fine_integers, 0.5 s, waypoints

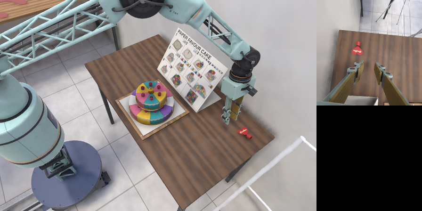R 883 -528 108, -6 -21 -98, -100 7 4, 42. Base. Camera 265 -797 971, 33 49 -80, 83 -56 0
88273,-52842,10754,20216,-21501,1691,4201,0,0,0

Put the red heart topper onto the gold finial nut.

94727,-61784,6729,19485,-21009,3444,4201,-15,-1,0
